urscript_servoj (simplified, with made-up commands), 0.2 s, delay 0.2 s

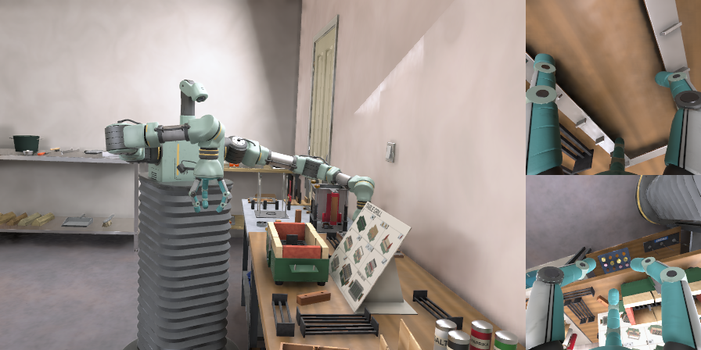R joints 100 28 -88 86 -123 120 93, 546 -138 241, 1 0 -100, -26 96 0, 58, tips 0 -37 147, 32 18 147, -32 19 147. L joints 54 71 -61 64 -127 93 28, 438 640 13, 2 4 -100, 42 91 5, 142, tips 0 72 144, 88 -37 141, -88 -36 141. Torso joints 355. Base. Camera 1809 -721 517, -84 52 -12, 52 85 4
right: servoj([1.7486, 0.4826, -1.5348, 1.4998, -2.1400, 2.0903, 1.6211])
right: rq_move(151)
right: set_thumb([0.000, -0.037, 0.147])
right: set_index([0.032, 0.018, 0.147])
right: set_middle([-0.032, 0.019, 0.147])
left: servoj([0.9370, 1.2398, -1.0702, 1.1090, -2.2230, 1.6206, 0.4911])
left: rq_move(0)
left: set_thumb([0.000, 0.072, 0.144])
left: set_index([0.088, -0.037, 0.141])
left: set_middle([-0.088, -0.036, 0.141])
set_torso([0.355])
set_base([0.000, 0.000, 0.0000])

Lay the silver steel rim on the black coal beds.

right: servoj([1.7486, 0.4813, -1.5352, 1.4982, -2.1400, 2.0904, 1.6207])
left: servoj([0.9434, 1.2266, -1.0703, 1.0708, -2.2099, 1.6275, 0.4589])
left: set_thumb([0.000, 0.127, 0.108])
left: set_index([0.091, -0.068, 0.117])
left: set_middle([-0.091, -0.069, 0.117])
set_base([0.000, 0.000, 0.0001])
